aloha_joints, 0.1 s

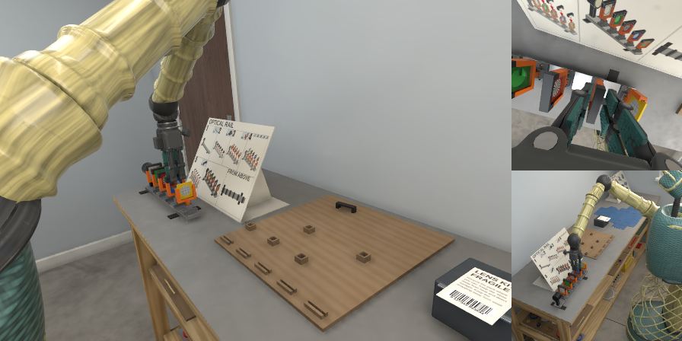R joints 125 4 50 95 -51 -58 90, 706 133 986, -1 -1 -100, -40 -91 2, 25. Torso joints 637. Base. Camera -7 -617 1284, 81 50 -30, 50 -86 -8
[2.173, 0.070, 0.868, 1.652, -0.892, -1.010, 1.564, 0.22, 0.637, 0.000, 0.000, 0.000]

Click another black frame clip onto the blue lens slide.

[2.175, 0.071, 0.870, 1.661, -0.890, -0.999, 1.569, 0.00, 0.637, 0.000, 0.000, 0.000]
